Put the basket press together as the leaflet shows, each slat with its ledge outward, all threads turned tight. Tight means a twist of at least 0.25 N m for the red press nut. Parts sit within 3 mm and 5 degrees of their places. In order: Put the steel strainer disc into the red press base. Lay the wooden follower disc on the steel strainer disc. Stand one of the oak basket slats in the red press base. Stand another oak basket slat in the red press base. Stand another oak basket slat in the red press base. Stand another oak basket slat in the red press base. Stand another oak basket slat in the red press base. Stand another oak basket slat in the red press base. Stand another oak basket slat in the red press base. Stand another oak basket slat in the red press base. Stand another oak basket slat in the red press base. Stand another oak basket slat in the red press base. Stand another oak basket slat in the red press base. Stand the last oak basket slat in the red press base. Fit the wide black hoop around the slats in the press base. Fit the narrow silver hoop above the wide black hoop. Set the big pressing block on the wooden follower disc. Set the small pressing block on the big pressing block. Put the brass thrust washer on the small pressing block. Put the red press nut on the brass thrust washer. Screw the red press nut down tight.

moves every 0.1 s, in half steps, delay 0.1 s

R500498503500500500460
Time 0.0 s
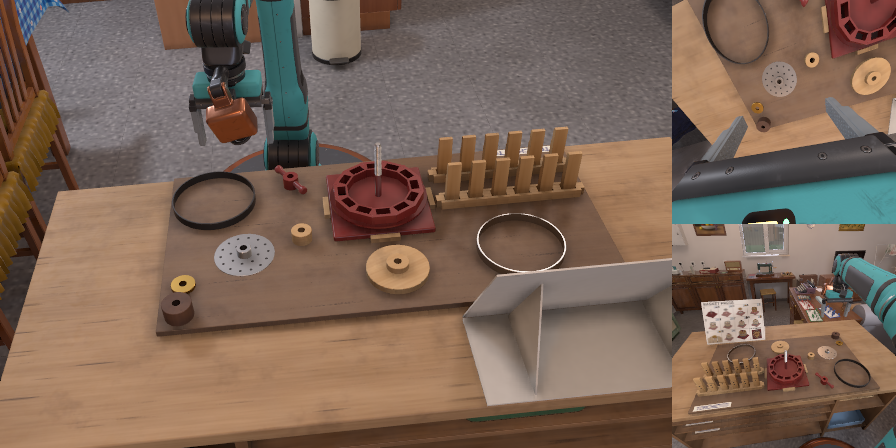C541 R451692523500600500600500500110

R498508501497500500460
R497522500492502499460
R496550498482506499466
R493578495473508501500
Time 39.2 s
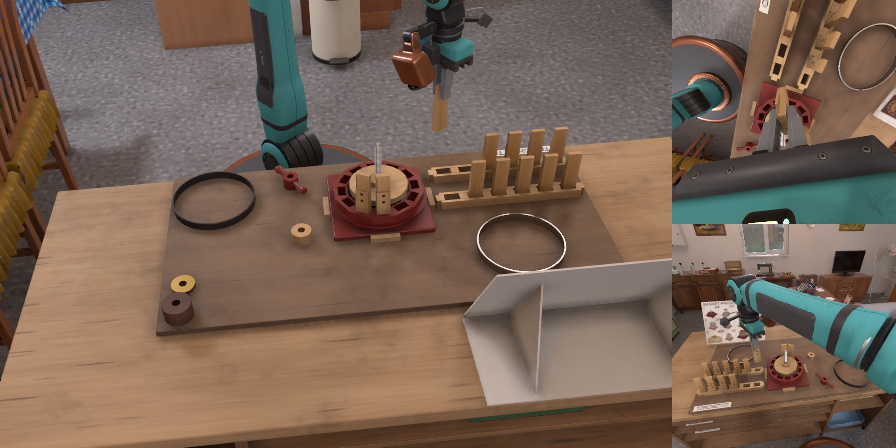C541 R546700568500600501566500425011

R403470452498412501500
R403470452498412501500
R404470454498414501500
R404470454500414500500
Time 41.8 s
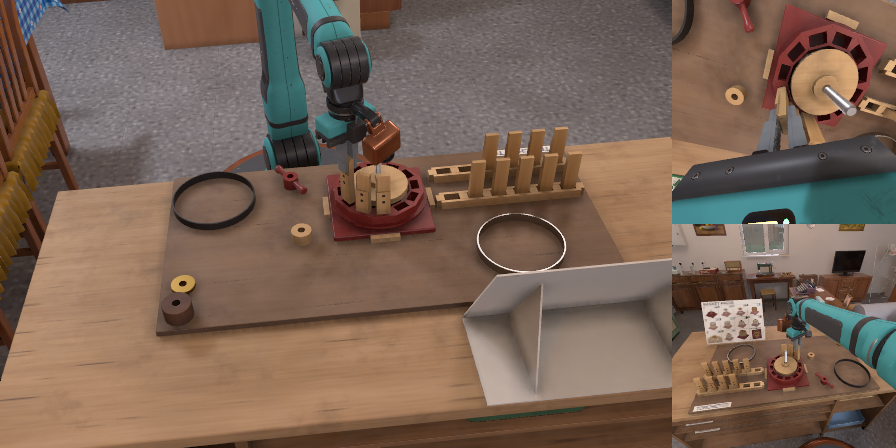C541 R500726545500600500582500558011

R498528501
R498526501
R498518501
hold
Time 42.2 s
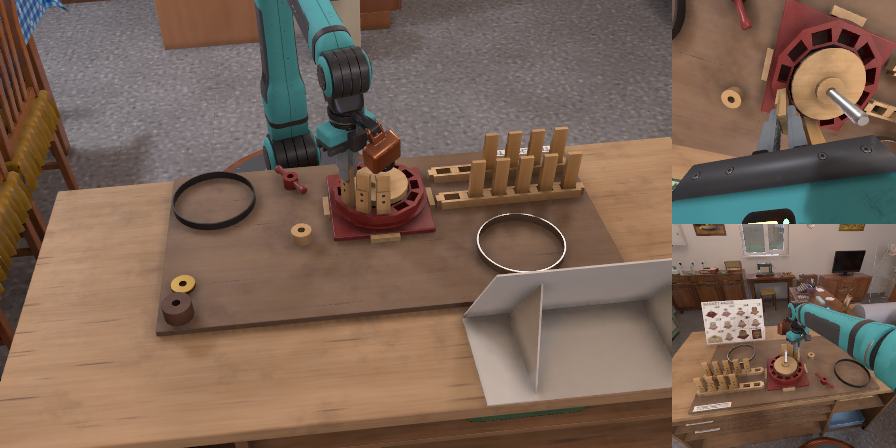C541 R500731545500600500582500558011

hold
R500502503500500500513
hold
hold
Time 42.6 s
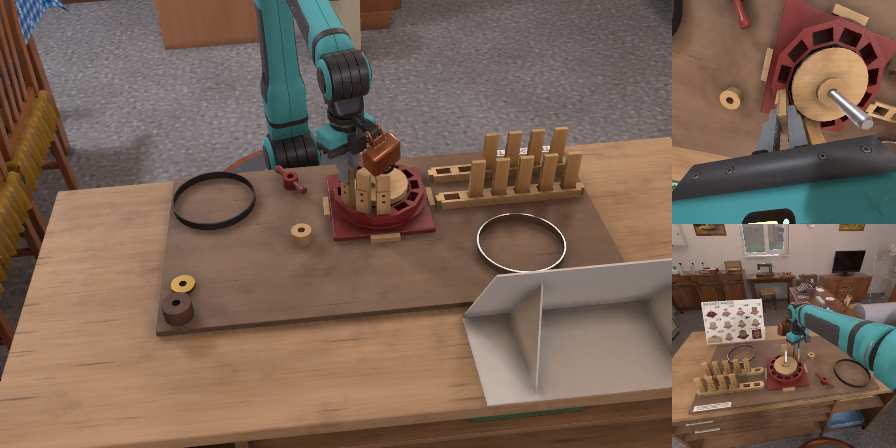C541 R500732545500600500582500558021

hold
R498494501
R498482501
R498464501
R500434503
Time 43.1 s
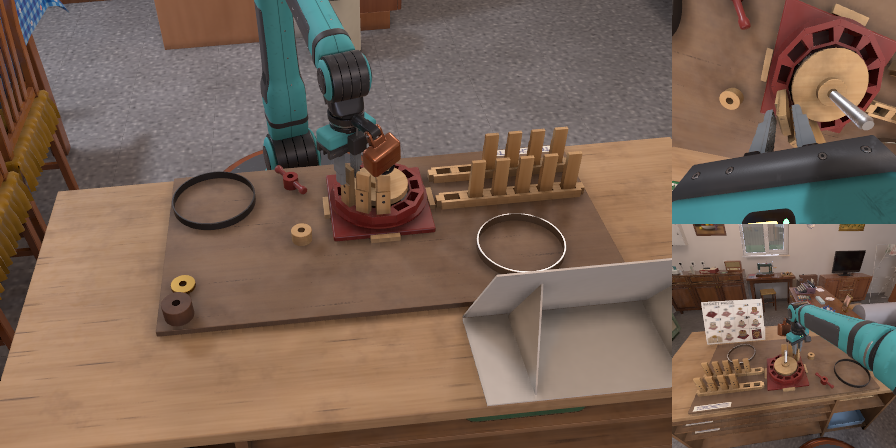C541 R500732545500600500582500558024

R502408503
R511388507500496500500
R523382513500490500506
R546398525500480500500
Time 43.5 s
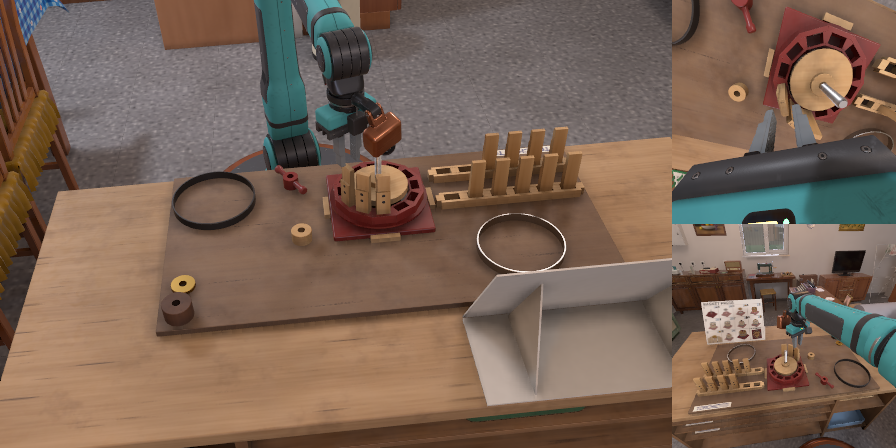C541 R501719545500600500581500558024

R570424536500472500500
R593462546500464500500
R608494552500458500500
R616518556500454500500
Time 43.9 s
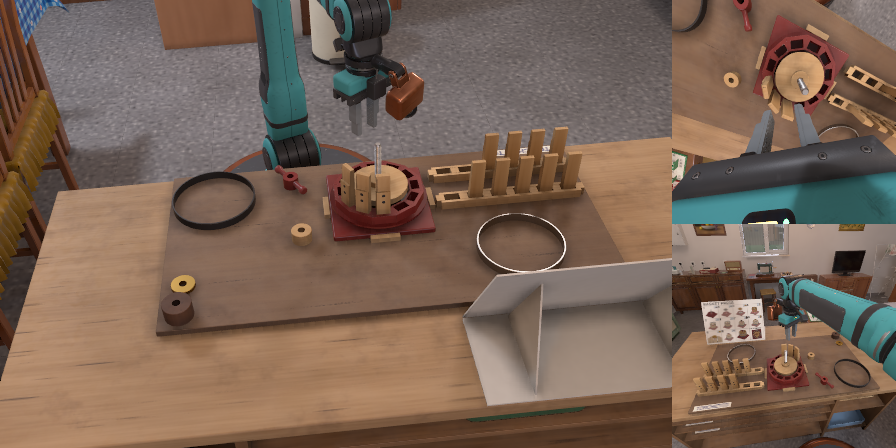C541 R511705550499600499572501569030

R620530558502452499500
R621536559502452499500
R620540558502452499500
R620540558502452499500
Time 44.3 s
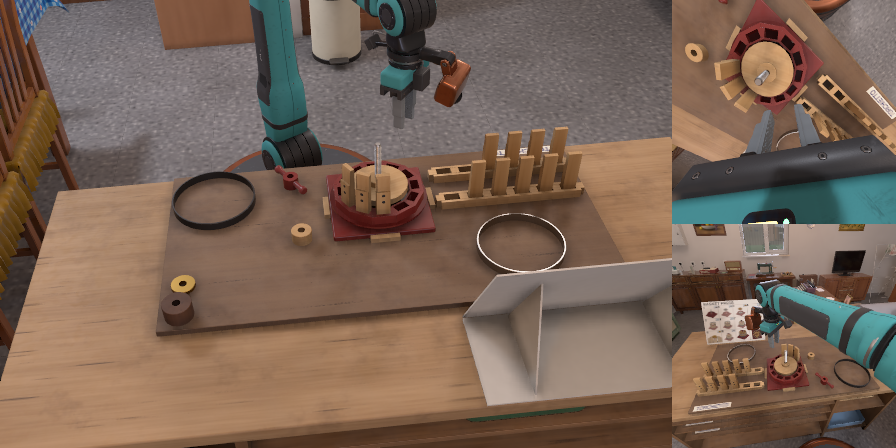C541 R531709559499600499551501586030

R620540558502454499500
R620540558502454499500
R620540558500454497500
R616544556500454497500
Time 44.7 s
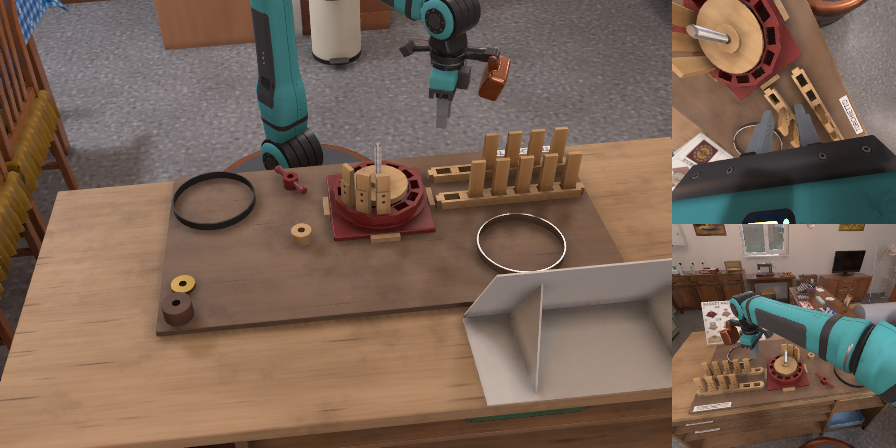C541 R552715568499600499525501597030

R609546554500456497500
R593548546502462499500
R573546537502470499500
R547538524502480499500
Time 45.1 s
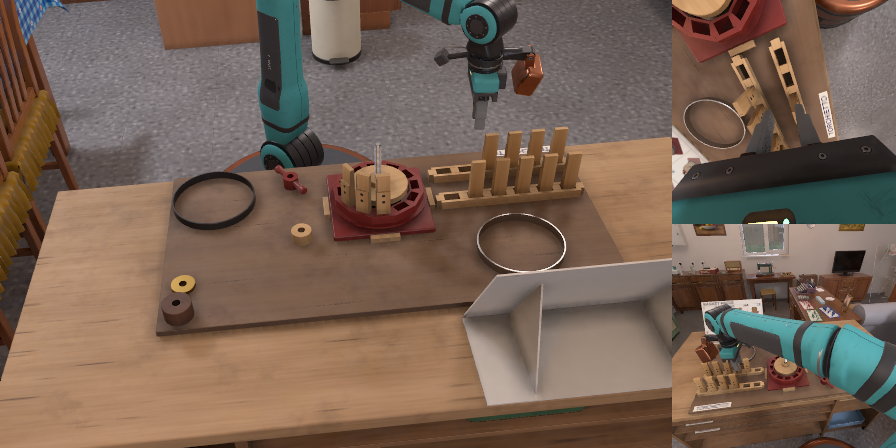C541 R569722575499600499503501600030

R525528516
R512514508
hold
R500500503
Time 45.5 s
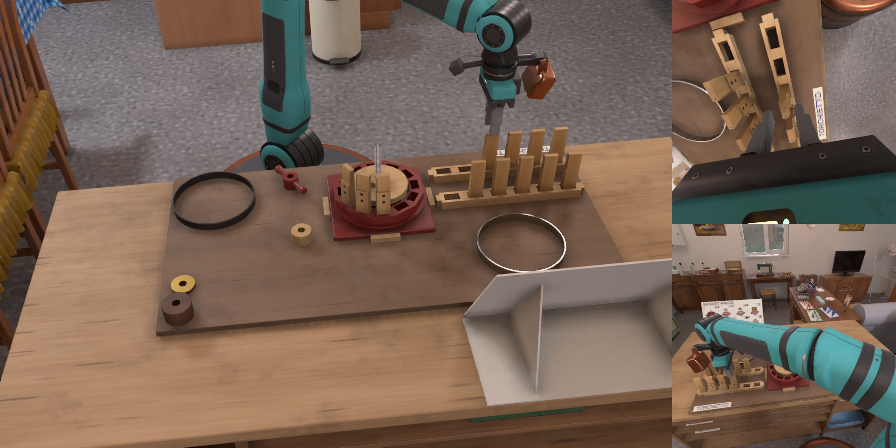C541 R577729579500600500491500600030

hold
hold
R498520501
R500542500500498500500
R500554500
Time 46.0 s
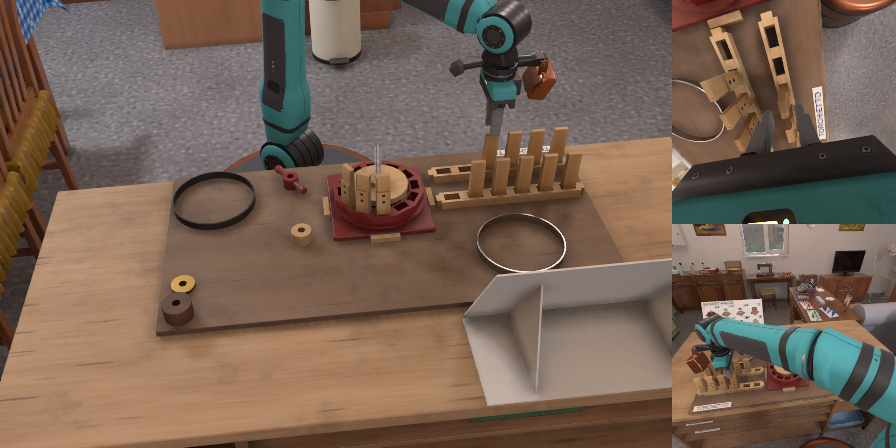C541 R577730579500600500491500600030

R498546501
R497530502
R497514502500500500470
R498504501
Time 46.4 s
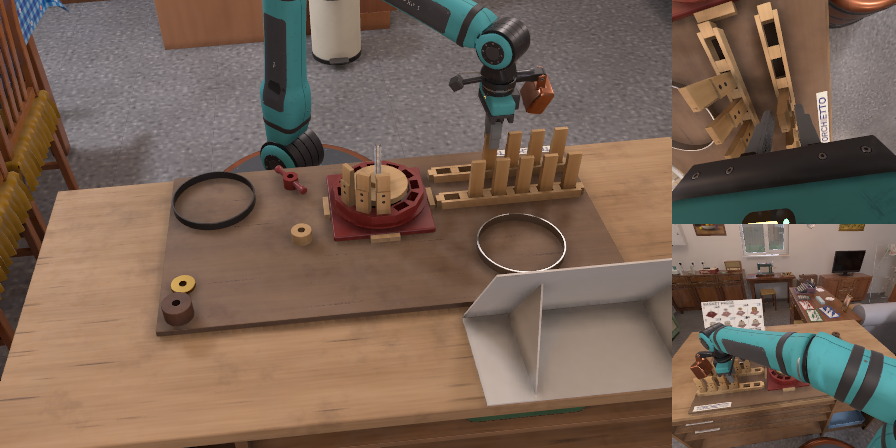C541 R577738579500600500490500600030

hold
hold
R498496501
R498484501499500498500
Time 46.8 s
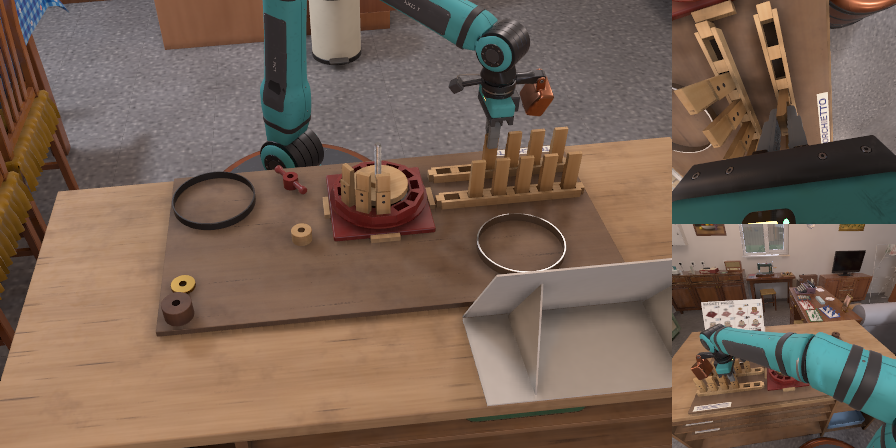C541 R577739579499600500490500600011

R498464501
R497432502499502498500
R494404499500506500500
R488386494500516500500
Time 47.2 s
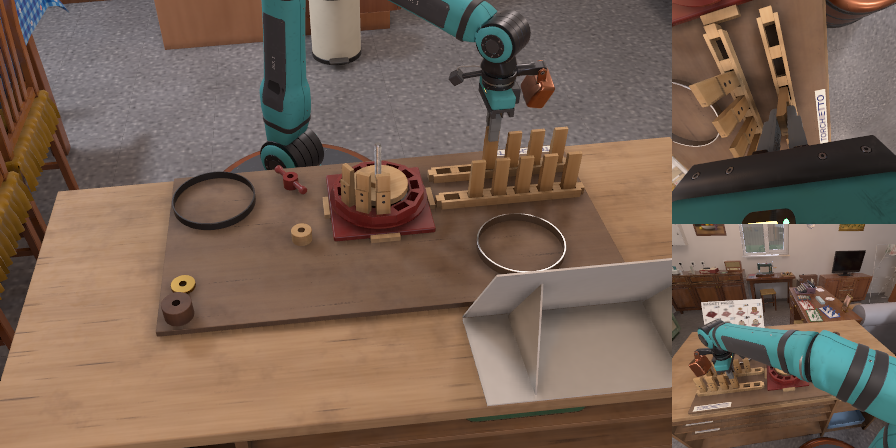C541 R577734579500600500491500600011

R479384486500530500500
R464402475500550500500
R453428466500568500500
R443458461500580500500
